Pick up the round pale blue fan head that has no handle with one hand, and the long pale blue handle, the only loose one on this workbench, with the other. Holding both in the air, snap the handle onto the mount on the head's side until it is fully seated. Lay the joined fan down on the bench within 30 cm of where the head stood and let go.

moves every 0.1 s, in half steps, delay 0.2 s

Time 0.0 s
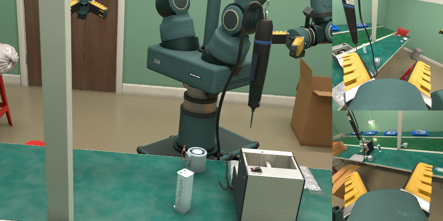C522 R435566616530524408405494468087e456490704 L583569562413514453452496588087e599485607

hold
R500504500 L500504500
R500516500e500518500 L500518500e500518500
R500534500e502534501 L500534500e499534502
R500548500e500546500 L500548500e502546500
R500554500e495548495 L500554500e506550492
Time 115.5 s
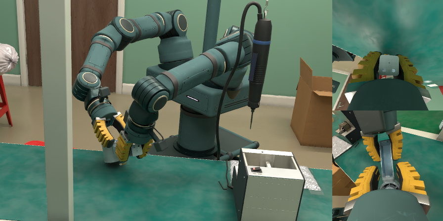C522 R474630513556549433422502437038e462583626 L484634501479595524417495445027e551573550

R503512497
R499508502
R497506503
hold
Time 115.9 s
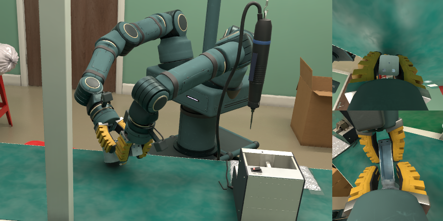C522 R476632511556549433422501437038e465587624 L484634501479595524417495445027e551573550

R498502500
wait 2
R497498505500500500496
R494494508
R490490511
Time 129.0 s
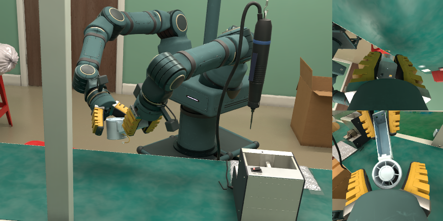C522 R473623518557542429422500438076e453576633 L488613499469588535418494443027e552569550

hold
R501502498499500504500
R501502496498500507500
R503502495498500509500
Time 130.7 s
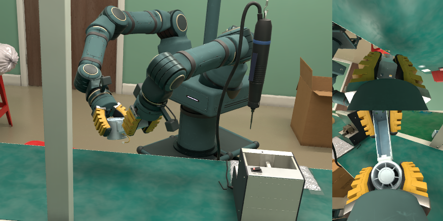C522 R473623517554545429422494438051e454575632 L488613499469588535418494443027e552569550

hold
hold
hold
hold
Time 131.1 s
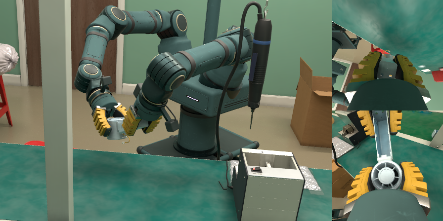C522 R473623517553545429422494438051e454575632 L488614499469588535418494443027e552569550

hold
R498498500502498501500
R497498503505500505500
R497498505508500506500
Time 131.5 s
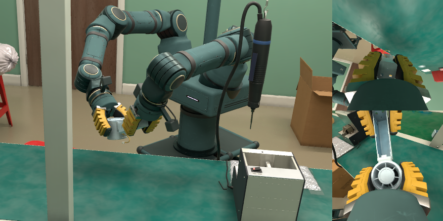C522 R473623517553546429422495438051e454575632 L488614499469588535418494443027e552569550

R497500505508500508500
R497500505510500508500
R497500505510500508500
R495500505511500510500
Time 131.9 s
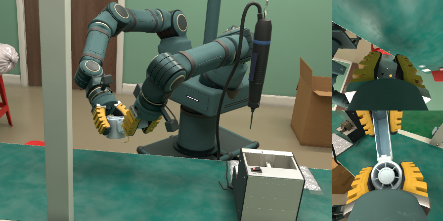C522 R473623518551551431422494438051e456572631 L488614499469588536418494443027e552570550

R495500505511500510500
R495502505511500510500
R495502505510500508500
R495502505510500508500
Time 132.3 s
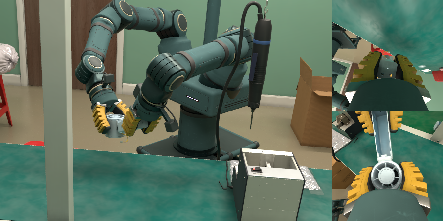C522 R472622518548559435422494437051e459569630 L487614499469588536418494443027e552570550

R495500505508502508500
hold
R497502503503500503500
R497504503
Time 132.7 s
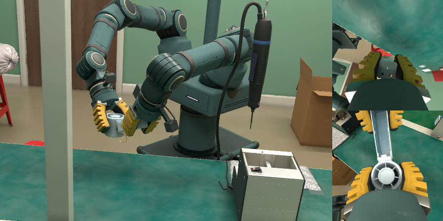C522 R472622519545564438422494438051e462566629 L487614499469588536418494443027e552570550

hold
hold
hold
R497506503
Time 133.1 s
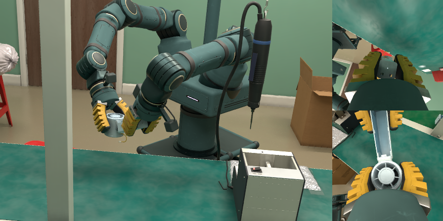C522 R472622519544565439422494438051e463566629 L487614499469588535418494443027e552569550

R499508502
R499510502
R498512500
R498514500
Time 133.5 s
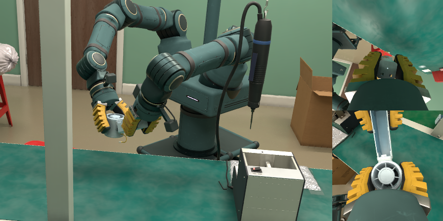C522 R472622519544565438422494438051e463566629 L487614499469588535418494443027e552569550

R499514502
hold
hold
hold
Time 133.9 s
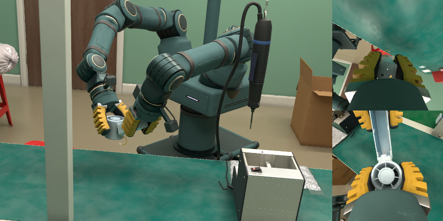C522 R472624518545565438422494438051e462567628 L487614499469588535418494443027e552569550

R499502502
R499496502
R498490500
R498488500
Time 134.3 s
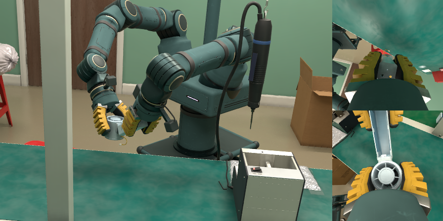C522 R472624518544565438422494438051e463567628 L487614499469588535418494443026e552569550

R499486502
R499486502
R499486502
R499488502
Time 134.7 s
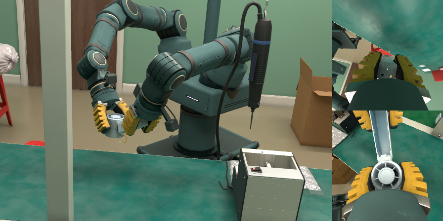C522 R472622519544566439422494438051e463566628 L487613499469588536418494443027e552569550

R499488502
R497488503
hold
R499494502
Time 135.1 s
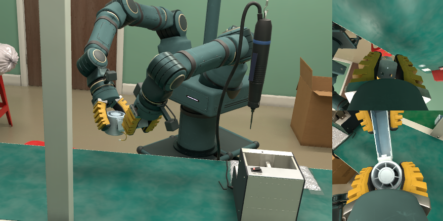C522 R472620519544566439422494438051e463564629 L487613499468588536418494443027e552569550

hold
hold
hold
L501498498495500495500
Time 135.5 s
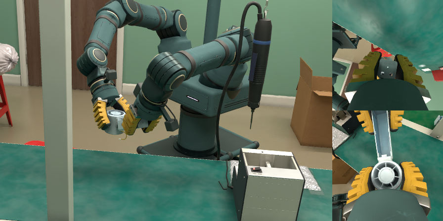C522 R472620519544566439422494438051e463564629 L487613499468588536418494443027e552569550

L503492497492498494500
L504488499489498490500
L504486499487498489500
L501484498487500489500
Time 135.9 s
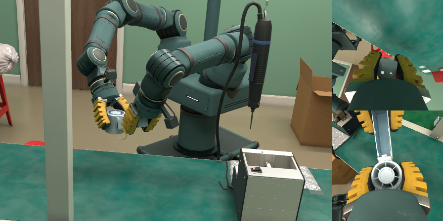C522 R472620519544565439422494438051e463564629 L487613499470589533418494443027e553568551

L501484498487500491500
L502486500487498491500
L502486500487498491500
L502486500487498489500
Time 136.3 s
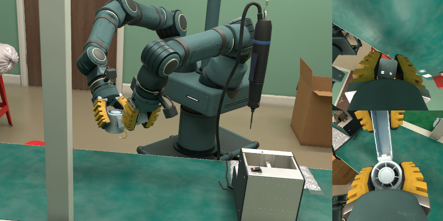C522 R472619519545565438422494438051e463564629 L487610499477594524418494444027e553563552

L502484500487498489500
L502486501487498489500
L500484502487500489500
L500486502487500491500
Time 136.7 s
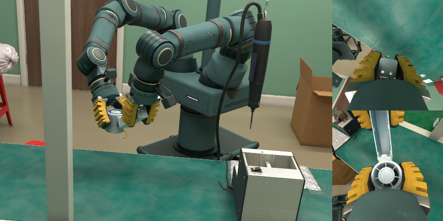C522 R472619519545565438422494438051e462564629 L487608500484598515418495443027e553558553

L500486502487500491500
L500486502487498491500
L499488502490500492500
L500490500495500495500
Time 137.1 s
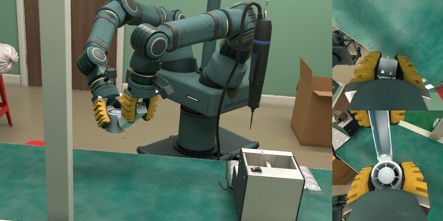C522 R472619519545564438422494438051e462563630 L487606501490599507418496443027e553554555

hold
hold
hold
L500492500
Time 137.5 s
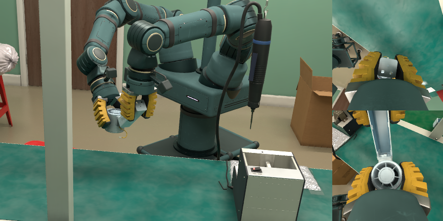C522 R472619519544565438422494438051e463563629 L487605501494600503418496443027e552552556

L499488502
L497484505
L496480507
L496480509
L494482510
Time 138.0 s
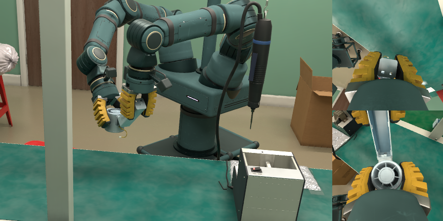C522 R472618519544565438422494438051e462563630 L486604501494600502418496443027e552551556

L494484510
L492484510
L493484512
L493486512
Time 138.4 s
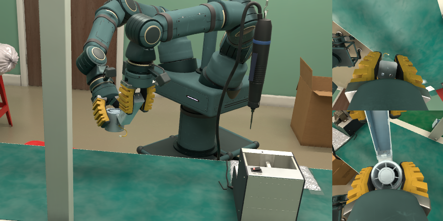C522 R472618519545564438422494438052e462563630 L485601503494600502418496443027e552549557

L493488512
L491490513
L491490513500500502490
L491492513
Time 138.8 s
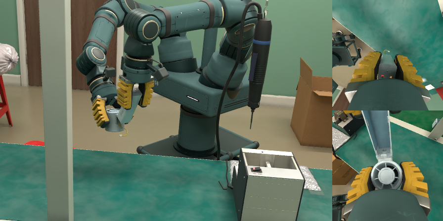C522 R472619519545564438422493438052e462563630 L484599505494600502418496443026e552548558

hold
hold
hold
hold
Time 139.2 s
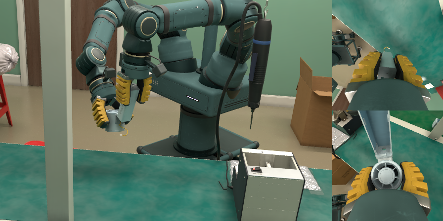C522 R471619520544564438422493438052e462563630 L483597507494600502418496442026e552547559

hold
hold
L499502502
L497506503500500500500
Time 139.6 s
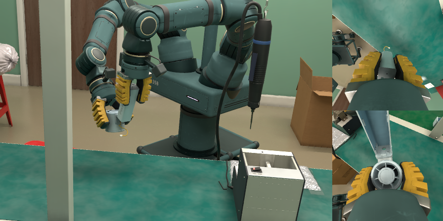C522 R471619519544565438422494438052e462564630 L483597507493600502418496443026e552547559

L495508505
L495512505500500498500
L495514505
L495514505498500499500
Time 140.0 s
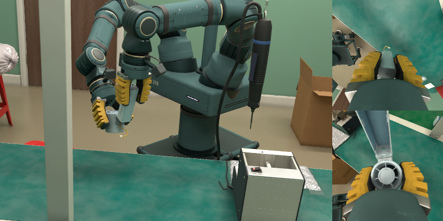C522 R471620519544565438422494438052e462564630 L482597507493600502418496443026e552546559

L494512508498500499500
L492510510495500497500
L490508511495500495500
L489506513495500495500
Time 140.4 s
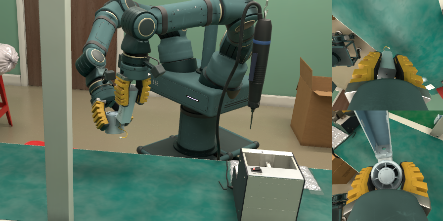C522 R471621520544566439422494438052e462564630 L482598508494600500418495442026e552546559

L491506513
L489506513500500498500
L489508513
L489508513500502498500
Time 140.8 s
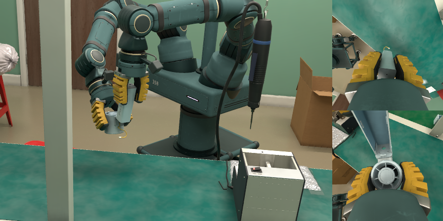C522 R471621520544565438422494438052e462564630 L481598509497600496419495442027e551544560

hold
hold
L500506502500500500490
L502502500500500500490
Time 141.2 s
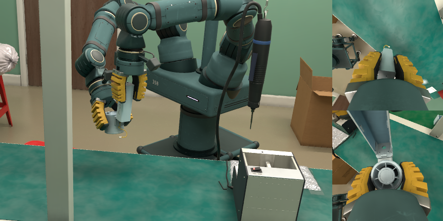C522 R471621520544565438422494438052e462564630 L480597510498600495418496442027e550544561

L500500500500500500490
hold
hold
hold
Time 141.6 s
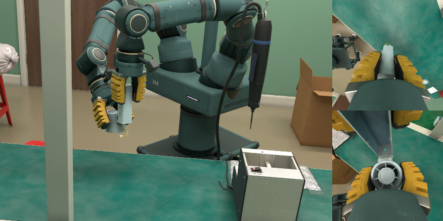C522 R472619519544566439422494438052e463564629 L479598511498600495418496443026e550544561

hold
hold
hold
hold
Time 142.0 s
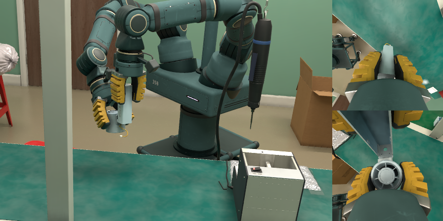C522 R472619519544565439422494438052e463564629 L479598511498600495418496443026e550544561

hold
hold
hold
hold
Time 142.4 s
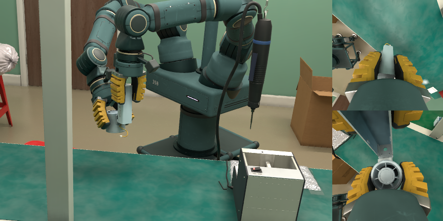C522 R472619519544565439422494438052e463564629 L479598511498600495418496443026e550544561

hold
L503500497
L505498495
L504498493
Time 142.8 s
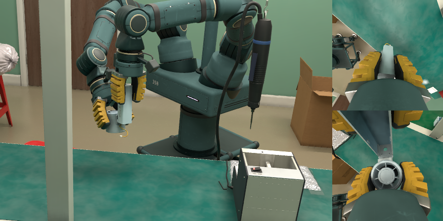C522 R472619519544565439422494438052e463564629 L479598511498600495418496443026e550544561

L505498495
hold
hold
hold
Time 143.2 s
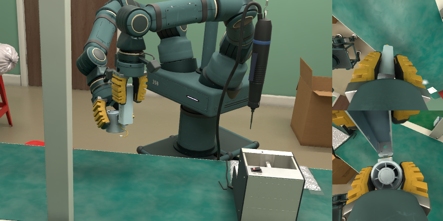C522 R472619519544565439422494438052e463564629 L480598510498600495418496443026e550544560

L507500494
L515500486
L529502474502502500500
L536506469502504500500
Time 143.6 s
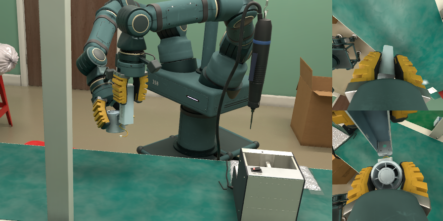C522 R472619519544565439422494438052e463564629 L481598510498600495418496443026e551544560

L536516469502512500500
L528524472504520501500
L523534476506528501500
L517540477508534500500
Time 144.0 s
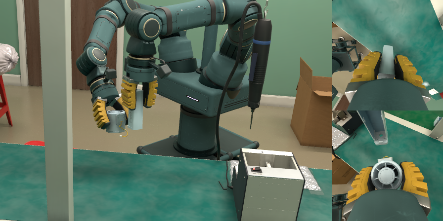C522 R472619519544565439422494438052e463564629 L488599503498600496416497446026e554546559

L516542480508536498500
L516542480508536498500
L516540480508536500500
L516542480508536500500
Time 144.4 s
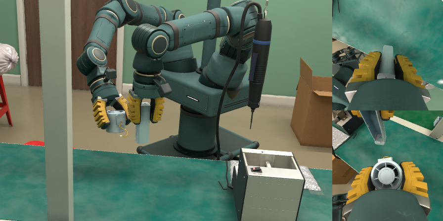C522 R472619519544565439422494438052e463564629 L492607499499600502406499467026e554553555

L516542480508534498500
L518542479508534498500
L516542482508532500500
L515544484508530500500
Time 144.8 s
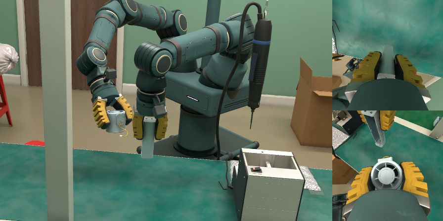C522 R472619519544565439422494438052e463564629 L495616494501600509400501493026e551562552

L509544487504522499500
L504546493502514500500
L501540498
L501536498500502500500
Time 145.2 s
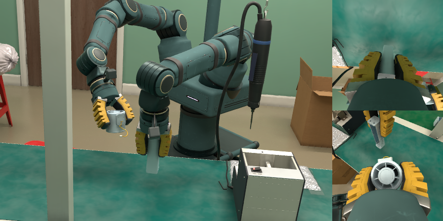C522 R472619519544565439422494438052e463564629 L498625491503599514401501514026e548571551

L500524498
L500516500
L500508500
L500506500
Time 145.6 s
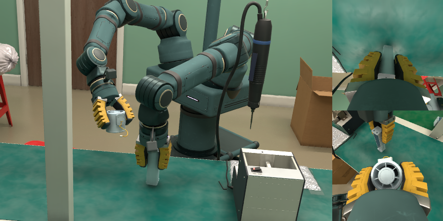C522 R472619519544565439422494438052e463564629 L498633490504599514401501517026e547575551

hold
hold
L500504500500500500540
L500504500500500500540
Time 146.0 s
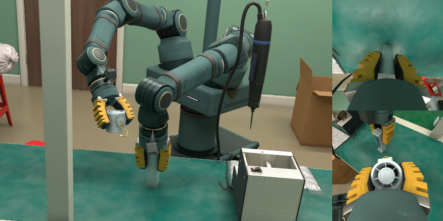C522 R472619519544565439422494438052e463564629 L498634490504599514401501517026e547576550

L500504500500500500540
L500504500500500500540
L500504500500500500540
L500500500500500500522
hold
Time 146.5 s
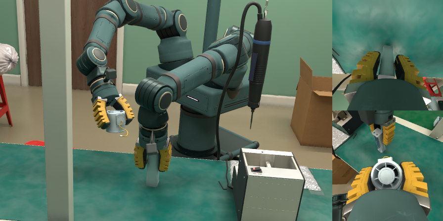C522 R472619519544565439422494438052e463564629 L498634490504599514401501517043e547576550

L500500500
L500496500
L500488498
L500480498498500500500
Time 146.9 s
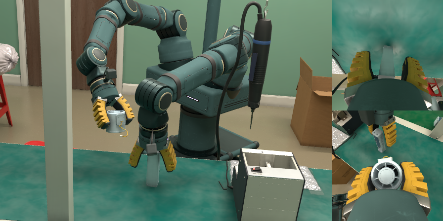C522 R472619519544565439422494438052e463564629 L498634490504599514401501517065e547576550

L500474500492500502500
L500474502482500502500
L501480506472500505500
L502488510467500506500
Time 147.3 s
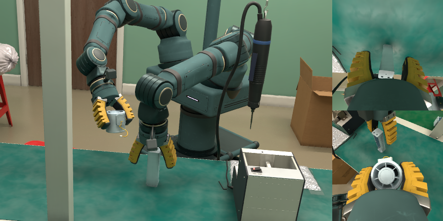C522 R472620519544565439422494438052e463564629 L498631490503599512401501517065e548573551

L505492511463500507500
L503494512463502507500
L501494512463502507500
L500494510463500507500
